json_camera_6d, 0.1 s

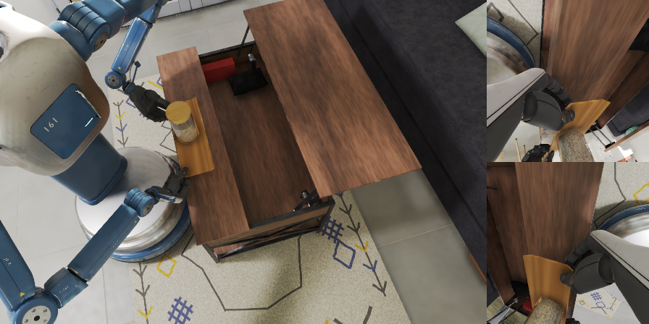R -243 41 1408, 33 -76 56, 18 64 75, 0, tips 23 60 175, 30 84 178, 6 74 176, -17 74 172, -39 77 155. L -332 -251 1559, 89 35 -28, -11 -43 -90, 0, tips 22 -63 174, 29 -85 178, 6 -83 177, -18 -79 172, -39 -82 155. Camera 1830, -7 -45 -89
{"right": {"position": [-0.243, 0.041, 1.408], "rotation": [0.925, 0.148, -0.349, 0.181, 0.636, 0.750], "gripper": 0.000, "thumb": [0.023, 0.060, 0.175], "index": [0.030, 0.084, 0.178], "middle": [0.006, 0.074, 0.176], "ring": [-0.017, 0.074, 0.172], "little": [-0.039, 0.077, 0.155]}, "left": {"position": [-0.332, -0.251, 1.559], "rotation": [0.438, -0.830, 0.347, -0.110, -0.432, -0.895], "gripper": 0.000, "thumb": [0.022, -0.063, 0.174], "index": [0.029, -0.085, 0.178], "middle": [0.006, -0.083, 0.177], "ring": [-0.018, -0.079, 0.172], "little": [-0.039, -0.082, 0.155]}}

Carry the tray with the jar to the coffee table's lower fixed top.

{"right": {"position": [-0.275, 0.048, 1.421], "rotation": [0.923, 0.145, -0.356, 0.190, 0.634, 0.750], "gripper": 0.000, "thumb": [0.016, 0.079, 0.167], "index": [0.029, 0.067, 0.172], "middle": [0.006, 0.070, 0.174], "ring": [-0.018, 0.074, 0.172], "little": [-0.039, 0.077, 0.155]}, "left": {"position": [-0.364, -0.246, 1.574], "rotation": [0.433, -0.833, 0.344, -0.116, -0.430, -0.895], "gripper": 0.000, "thumb": [0.020, -0.078, 0.168], "index": [0.029, -0.067, 0.172], "middle": [0.006, -0.077, 0.175], "ring": [-0.018, -0.079, 0.172], "little": [-0.039, -0.082, 0.155]}}
